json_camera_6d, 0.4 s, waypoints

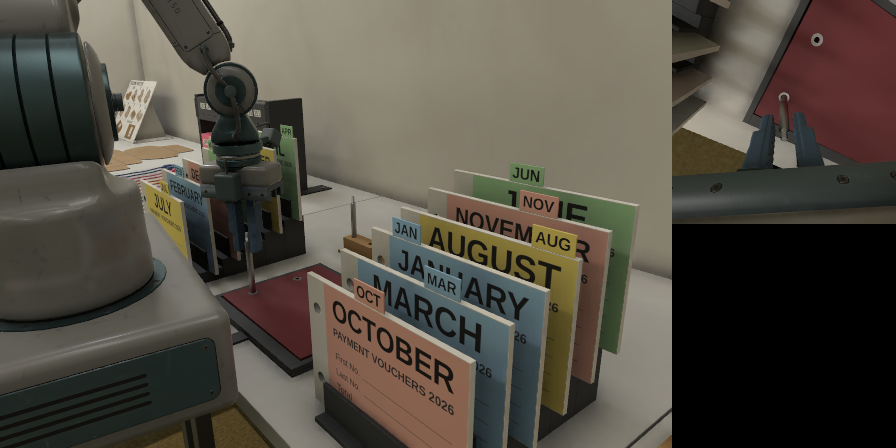R -132 28 794, 5 95 31, 93 7 -36, 17. Base. Camera 364, -5 -95 -31
{"arm": {"position": [-0.132, 0.028, 0.794], "rotation": [0.364, -0.306, 0.880, 0.930, 0.072, -0.360], "gripper": 0.017}, "base": [0.000, 0.000, 0.000]}

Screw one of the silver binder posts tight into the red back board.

{"arm": {"position": [-0.132, 0.029, 0.794], "rotation": [-0.232, -0.292, 0.928, 0.972, -0.117, 0.206], "gripper": 0.017}, "base": [0.000, 0.000, 0.000]}
